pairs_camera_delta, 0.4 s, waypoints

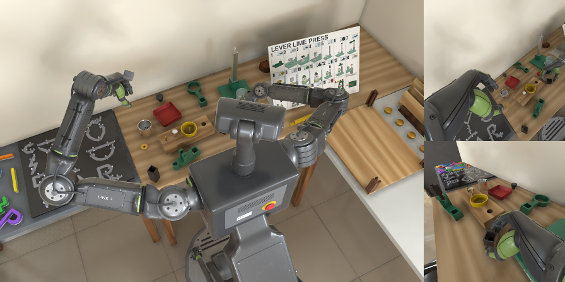R 56 -67 1581, -26 90 36, -89 -37 28, 41, tips 15 18 124, 24 74 125, 6 74 125, -10 40 66, -21 39 60. L -271 -139 1183, 28 50 82, 15 82 -55, 37, tips 15 -21 125, 23 -73 125, 6 -73 125, -10 -40 66, -21 -39 59. Base. Camera 1309, -3 -56 -83

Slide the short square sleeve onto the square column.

R: position x=-1 y=+6 z=+3 rotation rx=+0.1 ry=+0.0 rz=+0.2 grip=-13 thumb thumb_x=+0 thumb_y=+6 thumb_z=+0 index index_x=+0 index_y=-8 index_z=+0 middle middle_x=+0 middle_y=-8 middle_z=+0 ring ring_x=+0 ring_y=+0 ring_z=-1 little little_x=+0 little_y=+0 little_z=+0 | L: thumb thumb_x=+0 thumb_y=+0 thumb_z=+0 index index_x=+0 index_y=+0 index_z=+0 middle middle_x=+0 middle_y=+0 middle_z=+0 ring ring_x=+0 ring_y=+0 ring_z=-1 little little_x=+0 little_y=+0 little_z=+0 | base forward=+0 left=+0 turn_left=+0.0
